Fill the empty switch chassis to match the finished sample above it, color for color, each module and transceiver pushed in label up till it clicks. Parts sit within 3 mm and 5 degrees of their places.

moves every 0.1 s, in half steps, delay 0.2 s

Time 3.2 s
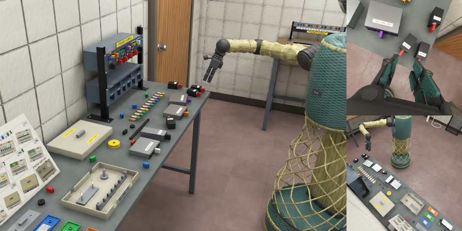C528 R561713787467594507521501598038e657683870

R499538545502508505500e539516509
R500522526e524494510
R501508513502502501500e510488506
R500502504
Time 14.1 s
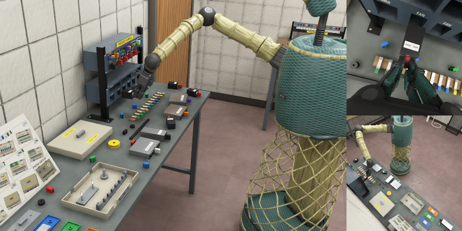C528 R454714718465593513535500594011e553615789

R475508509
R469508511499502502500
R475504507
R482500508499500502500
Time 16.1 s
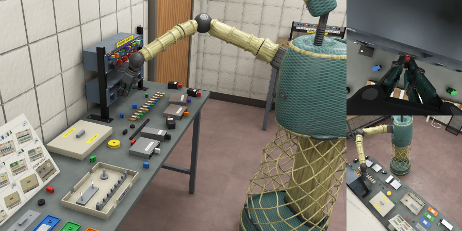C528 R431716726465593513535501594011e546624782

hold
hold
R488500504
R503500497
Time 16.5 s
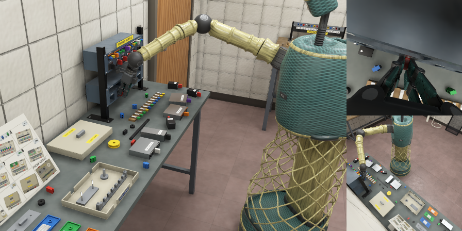C528 R431716727467593512535500594011e546625781

R508500497
hold
hold
R506500496501500503516
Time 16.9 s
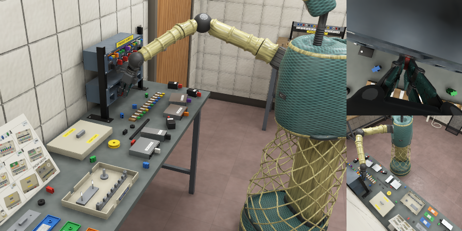C528 R431716727464593512535501594011e546623782

hold
hold
hold
R505498498
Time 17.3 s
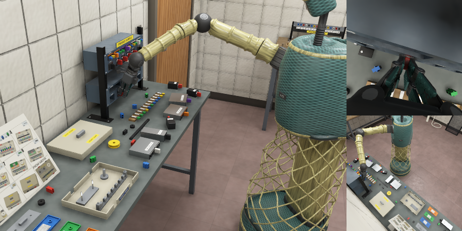C528 R431716727464592512535501594011e546624782

hold
R505498498
R529492488e509490515
R555482475500500500540e517478522
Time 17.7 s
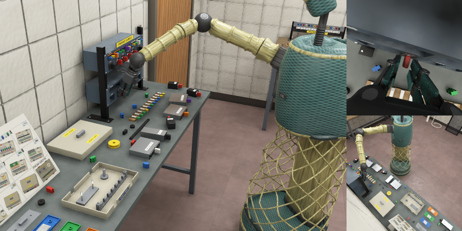C528 R432716726463592513535501594027e547623782

R573474458500500500540e519468516
R576474445501500498540e516464504
R573478432501500498533e510464491
R567480426e506468481
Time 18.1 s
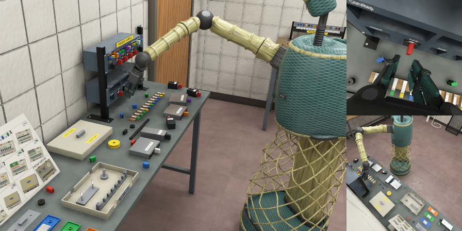C528 R441713721463592513535501594041e550619786

R566480423e502470473
R566478423e501470470
R566478423e502468468
R563478424e501472466
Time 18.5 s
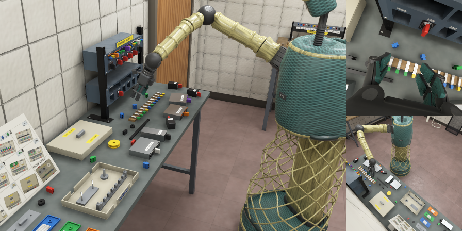C528 R456709706463592513535501594074e552611783

R563478424e500474463
R565480425e501474461
R565478425e501472460
R565478425e501472455
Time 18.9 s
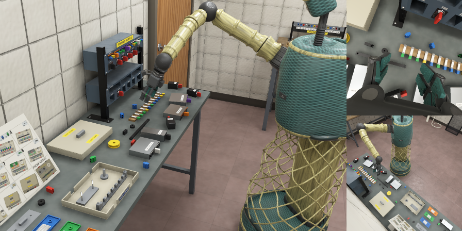C528 R469705692463592513535501594074e552605775

R563478424e500474452
R563480424e501474451
R566478421e502474447
R569476420e504474441
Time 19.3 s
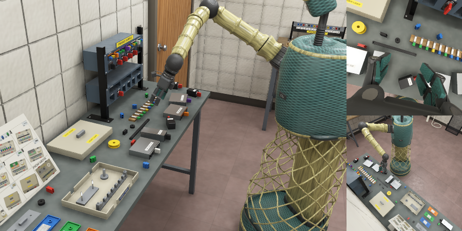C528 R484699673463592513535501594074e552599766

R570476418e505474439
R568476417e506476438
R569478420500500500500e507478434
R569478420e510478433
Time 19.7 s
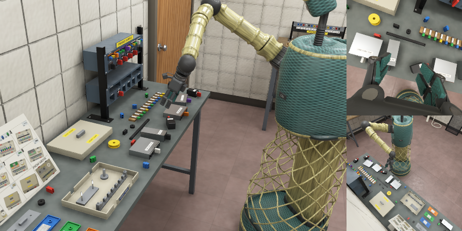C528 R499694656463592513535501594074e553593753

R569478420e511478431
R567476419e513480432
R564478422e514484434
R558482431e514486439
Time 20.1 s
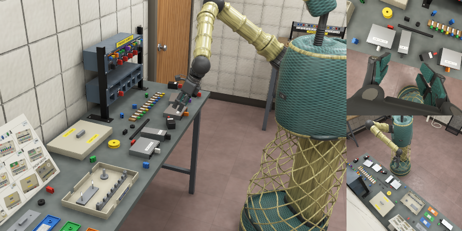C528 R512690641463592513535501594074e555587739

R546486445e511490451
R535488460e508492464
R521492476e505496478
R512496487e503498488
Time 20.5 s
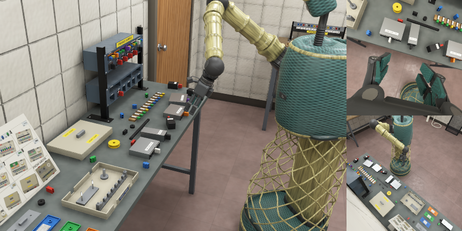C528 R527686623463592513535501594074e558584725

R504500495e500502496
R501500498
hold
hold
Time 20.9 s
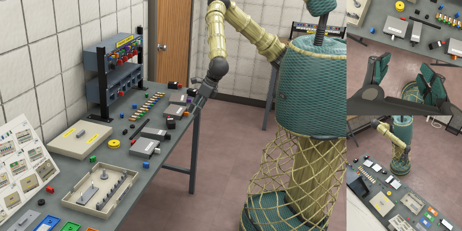C528 R530685620463592513535501594074e559583722

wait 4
R500500500 B502500502
B507500509
B515500520
B523501530
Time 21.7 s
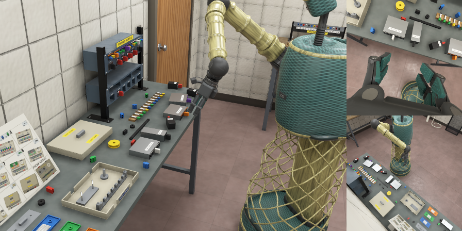C528 R530685619463592512535501594074e559583722

R498504495 B530501540
B537502547
B543502556
R500500496 B548503563
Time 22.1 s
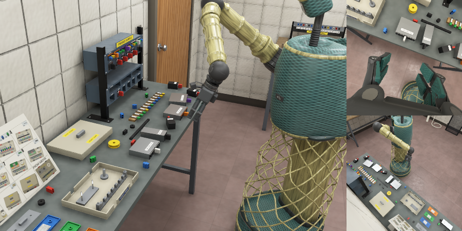C528 R528685602463592509526501596074e548583706

R500502496 B553503569
B557504573
B559504577
R502500496 B560504578
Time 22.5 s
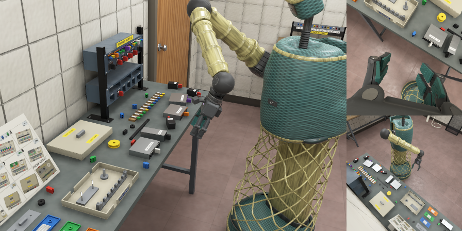C528 R529685563462592502508501600074e528583670

B560505579
R503500499 B559505579
B558504574
B555504569
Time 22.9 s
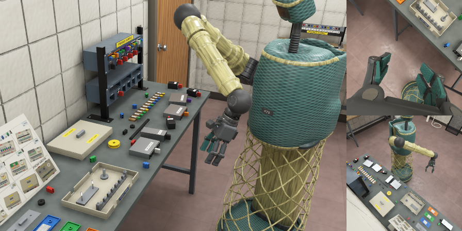C528 R540685516462592493484501599074e514583619

B551504567
B545503559
B540503550
R500496504 B533502543
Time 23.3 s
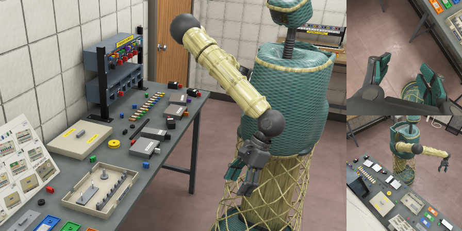C528 R557685480464592486465501594074e512583571

R498498504 B526502533
B519501523
B511501513
R496496505 B504501504
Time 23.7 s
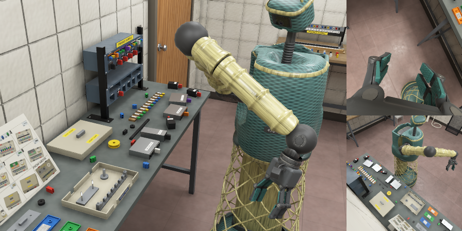C528 R576685453467592480450501587074e516583542

R498496506 B504501493
B510501481
B516500468
R495506496 B521500453
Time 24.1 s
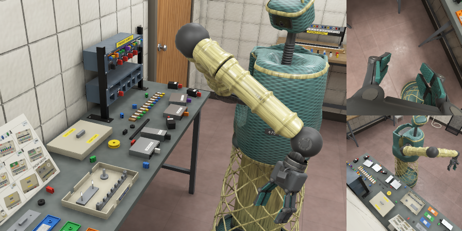C528 R576684450467592480449501586074e515583537

R493500501 B527499442
B531499432
R498500499500502500500 B534498424
R498502499 B537497418
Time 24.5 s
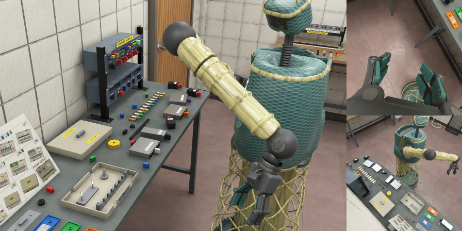C528 R553685449465592484460501592074e503583543

B538497417
B538497418
B538497419
B536497424
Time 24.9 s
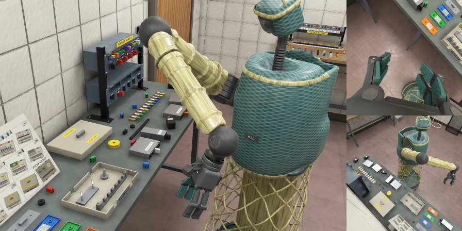C528 R509685456462592492482501598074e481583558

B533497431
B529498439
R504498500 B524498450
B519498461
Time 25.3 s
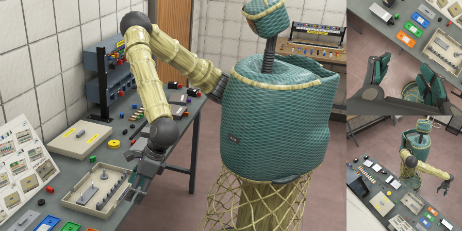C528 R469685472461592501504501600074e464583578

B513499474
R503500499 B506499489
R506498496500498500500
R506498496
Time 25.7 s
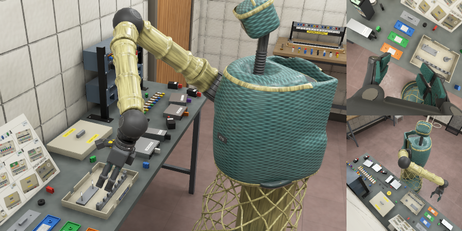C528 R450685484462592505515501599074e457583591

hold
hold
hold
hold
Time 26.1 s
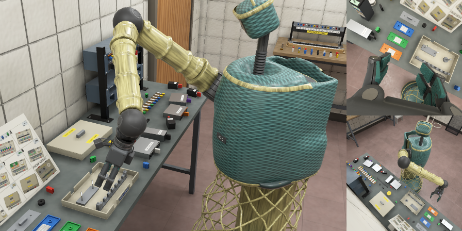C528 R448685484462592505515501599074e456583591

R492510484500490500500 B500500500
R477522467500478500500
R466532456500470500500e478536485
R465532453500468500500e476542486
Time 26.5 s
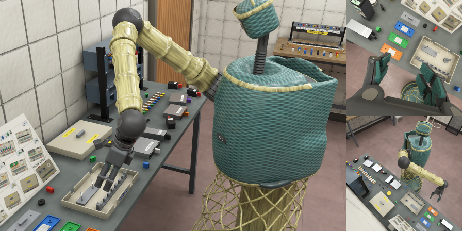C528 R448685483462592504512501599074e456584590

R466532452500466500500e476542484
R466532450500466500500e476542484
R466534450500466500500e478544485
R466536450498464499500e480544485
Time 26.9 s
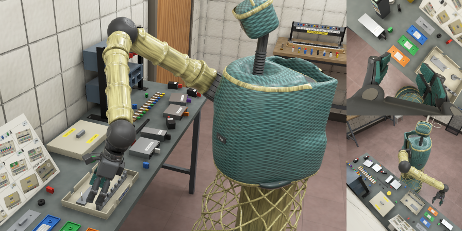C528 R440692473462592495489500599074e451592586

R464534451498464499500e480546485
R464530451497466501500e479546487
R466532450499466502500e481550484
R466534450500466500500e482552482
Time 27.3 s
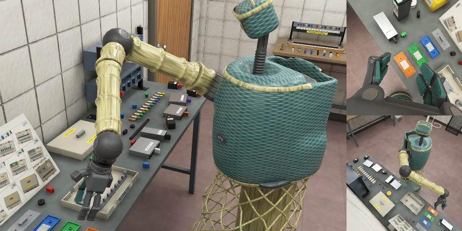C528 R432700462465593486464500593074e447602582

R465536449500464500500e482556480
R463536448497464501500e484558481
R462536446497464501500e485564479
R462534444498462499500
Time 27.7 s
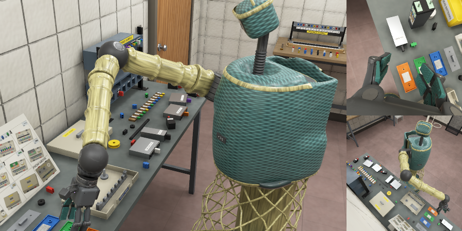C528 R424707452470593478441500581074e443614578

R462536444500460500500
R462538446499462502500
R465534449497464501500e495572470
R468530452497468501500e499570471
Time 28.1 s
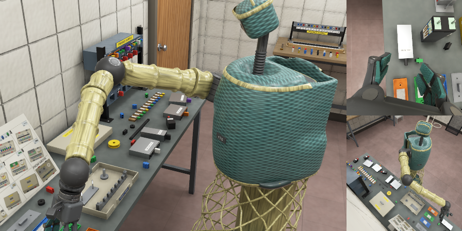C528 R416715440478593471421500561074e440628572

R475524462497474501500
R482518471500482500500
R490510483500488500500
R496504490
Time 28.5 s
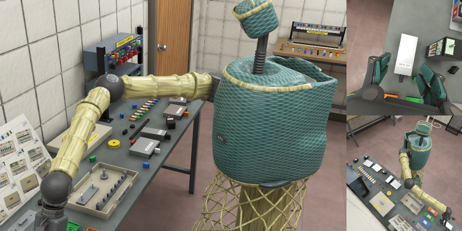C528 R409722430485593466409500541074e440642565

R497502497497498501500
hold
hold
R500498500
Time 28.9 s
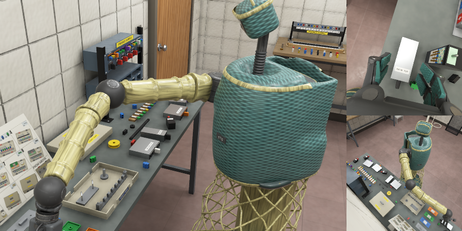C528 R407724427487593465407500535074e441646562

R499502502
R499524502
R499548502499500502500
R500552500e497530501
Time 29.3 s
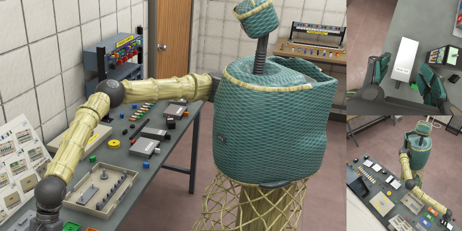C528 R407724428487593465407500535074e441646563

R502542501
R501530503
R500516500
R500510500
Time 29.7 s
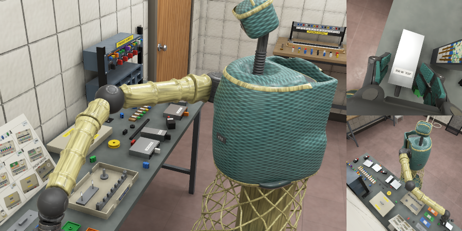C528 R407735428486592464406500535074e441651562

R502510501
hold
hold
hold
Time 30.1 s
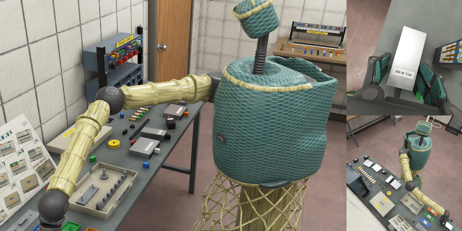C528 R407737428486592464406500535074e441652562

R500500500500500500460
hold
hold
hold
hold
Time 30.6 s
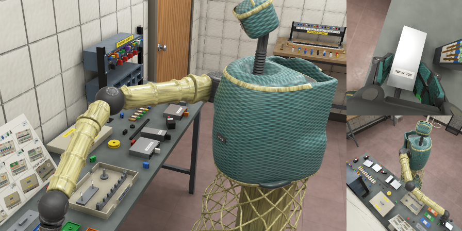C528 R407737428486592464406500535054e441652562

hold
R500482500
R500454500
R504426510500504500500e494458519
R510414530499510502500
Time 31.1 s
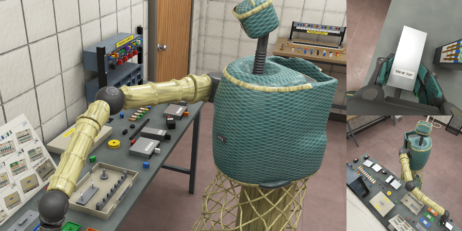C528 R407737428486593465406500535054e441652562

R513424553499516502500
R519442570498522499500
R522458580499528497500e482434570
R522462584501528498500e487438570
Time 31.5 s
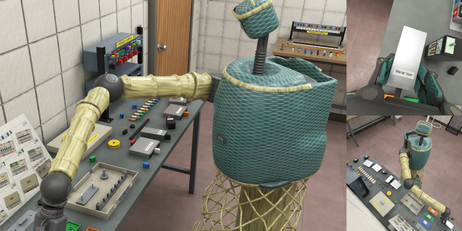C528 R408721434483592466409499542054e439639569

R522462584500528500500e493436564
R524464585500530500500e499436562
R525460588501530498500e502434564
R526458595503532499500e505434567
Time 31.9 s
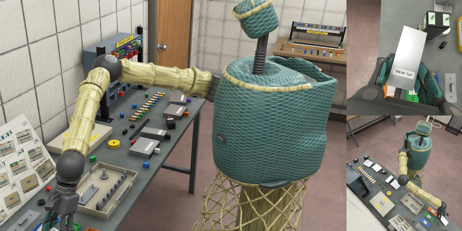C528 R413714452477592470420500560054e436625584

R524460594502532501500e508440566
R523464587500530500500e508448561
R521468571501524498500e509458553
R516472556500520500500e508468540
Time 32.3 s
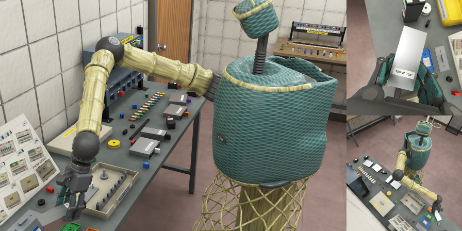C528 R418706471471593476436499577054e437611598

R512482539500514500500e507478526
R508488523500508500500
R504492510
hold
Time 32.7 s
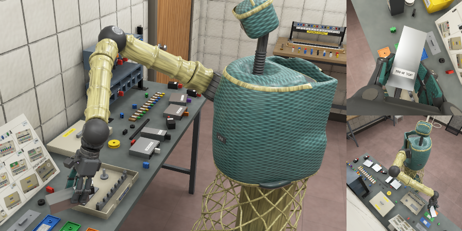C528 R421701484468593481448500586054e439604607

hold
hold
B498500499
B492500495
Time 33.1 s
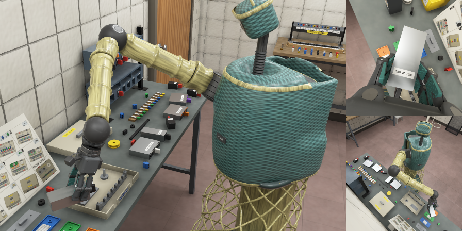C528 R422700485468593482450500586054e439603608

B483500490
B474500484
B465501479
R505492504 B457501474
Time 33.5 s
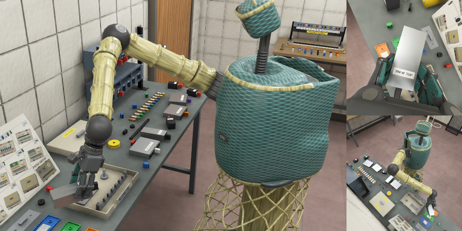C528 R423701489468593482451500587054e442603612

B450501471
R504494502 B444502467
R504494502 B439502464
R503494503499502502500 B435502463
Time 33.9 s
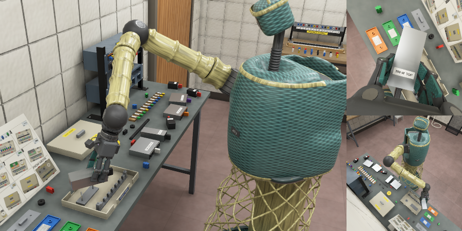C528 R434701515467593485459500591054e461603632

B432503461
B431503459
B430503461
B431502462
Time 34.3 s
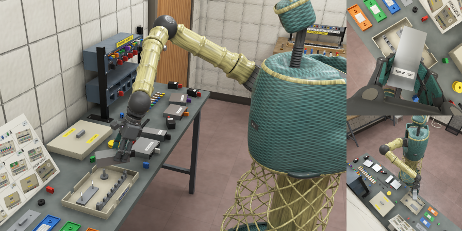C528 R452701548465593489471500596054e492603660

B434502463
B438502464
B443502466
B448502470
